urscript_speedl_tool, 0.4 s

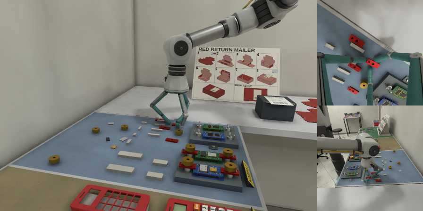R 63 315 711, 0 100 0, 98 0 -17, 27, tips 0 -20 168, 17 10 168, -17 10 168. Base. Camera 298, 0 30 95, 100 -2 0

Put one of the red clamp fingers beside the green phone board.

speedl(in_tool([0.000, 0.001, 0.006, 0.00, 0.00, 0.00]), a=5)
rq_move(225)
set_thumb([0.000, 0.009, 0.000])
set_index([-0.009, -0.005, -0.001])
set_middle([0.010, -0.003, 0.000])
set_base([0.000, 0.000, 0.000])
